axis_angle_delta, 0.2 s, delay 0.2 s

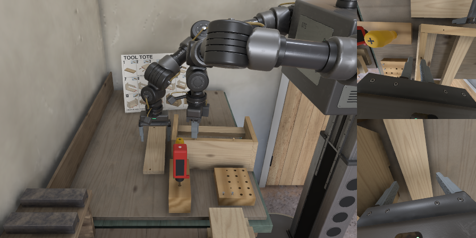R 634 -110 78, -1 0 -100, 100 -2 -1, 98. L 486 27 192, -1 0 -100, -24 -97 0, 20. Base. Camera 585 860 741, -4 -86 -51, -100 4 1

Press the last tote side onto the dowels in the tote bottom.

right position: 0.0 0.0 0.0
left position: 0.0 0.1 -2.9
base: 0.0 0.0 0.0
